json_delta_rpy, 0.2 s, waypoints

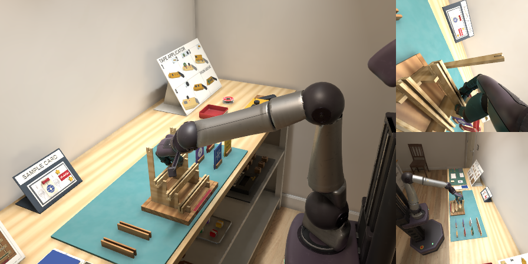R 537 -81 125, -8 -56 -83, 98 -17 2, 11, tips 15 31 124, 23 57 126, 7 57 125, -11 42 56, -22 42 51. Base. Camera 160 902 796, 25 -84 -47, -96 -27 -2

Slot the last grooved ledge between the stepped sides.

{"arm": {"position": {"x": 0.7, "y": 0.0, "z": -1.3}, "rotation": {"roll": 0.1, "pitch": 0.1, "yaw": 0.0}, "grip": 0.00, "thumb": {"thumb_x": -0.1, "thumb_y": 0.8, "thumb_z": 0.0}, "index": {"index_x": -0.1, "index_y": -0.2, "index_z": 0.9}, "middle": {"middle_x": 0.0, "middle_y": -1.2, "middle_z": -0.1}, "ring": {"ring_x": -0.2, "ring_y": 0.3, "ring_z": -0.4}, "little": {"little_x": 0.8, "little_y": -0.8, "little_z": 0.8}}}
